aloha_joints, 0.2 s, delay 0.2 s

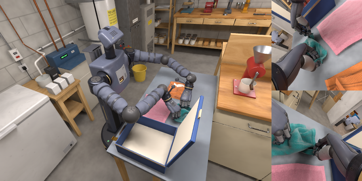R joints 84 24 -95 102 45 -92 102, 566 -70 49, 3 -1 -100, 93 -36 4, 0, tips 16 41 123, 21 55 125, 4 56 125, -13 51 122, -28 54 109. L joints 75 30 -83 68 113 -64 -64, 590 83 15, 0 -5 -100, 5 100 -5, 9, tips 16 -38 122, 21 -62 124, 4 -64 124, -13 -62 122, -28 -63 110. Torso joints 610. Base. Camera 659 -750 854, -38 66 -64, 90 43 -9
[1.310, 0.519, -1.445, 1.195, 1.979, -1.120, -1.124, 0.10, 0.016, -0.038, 0.122, 0.021, -0.062, 0.124, 0.004, -0.064, 0.124, -0.013, -0.062, 0.122, -0.028, -0.063, 0.110, 1.467, 0.419, -1.659, 1.784, 0.780, -1.600, 1.776, 0.00, 0.016, 0.041, 0.123, 0.021, 0.055, 0.125, 0.004, 0.056, 0.125, -0.013, 0.051, 0.122, -0.028, 0.054, 0.109, 0.610, 0.000, 0.000, 0.000]

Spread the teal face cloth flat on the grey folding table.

[1.305, 0.513, -1.444, 1.188, 1.979, -1.122, -1.134, 0.03, 0.016, -0.042, 0.121, 0.021, -0.057, 0.124, 0.004, -0.060, 0.124, -0.013, -0.058, 0.122, -0.027, -0.061, 0.110, 1.466, 0.419, -1.659, 1.782, 0.780, -1.599, 1.775, 0.00, 0.016, 0.048, 0.120, 0.021, 0.051, 0.123, 0.004, 0.054, 0.124, -0.013, 0.051, 0.122, -0.028, 0.054, 0.109, 0.609, 0.000, 0.000, 0.000]
